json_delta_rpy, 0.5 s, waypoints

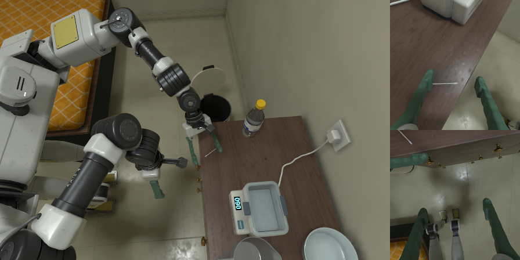R 578 -176 912, 0 0 -100, 0 -100 0, 124. L 756 -85 839, 23 -52 -83, -91 -40 0, 94. Camera 700 -402 1671, 2 46 -89, 100 -8 -2

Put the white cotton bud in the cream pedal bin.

{"right": {"position": {"x": 0.2, "y": 0.2, "z": -0.1}}, "left": {"position": {"x": 2.8, "y": 14.0, "z": 20.5}, "rotation": {"roll": 4.2, "pitch": 2.5, "yaw": 5.5}}}
